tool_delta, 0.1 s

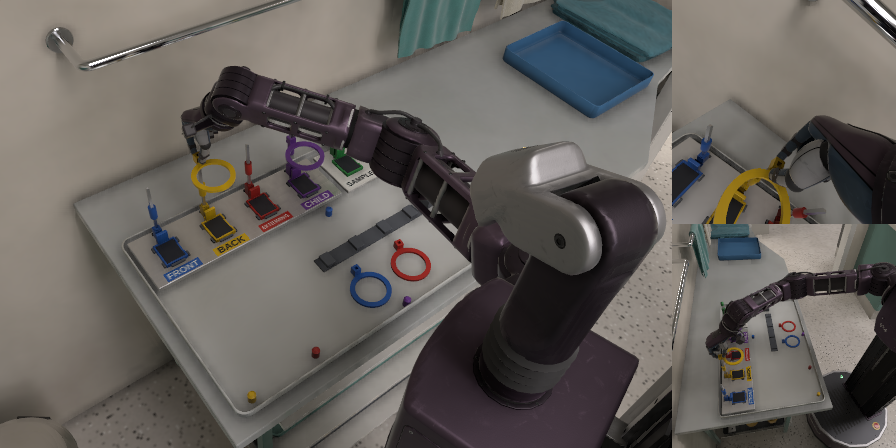R -191 748 794, -7 99 -8, -62 2 78, 4, tips 12 27 105, 13 50 105, 6 37 57, -8 35 51, -18 34 46. Base. Camera 1684, 5 76 65, 100 -7 0

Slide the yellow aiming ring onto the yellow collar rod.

R500500502501500502496t500505499i501495498m500500500l500500500 B500500500
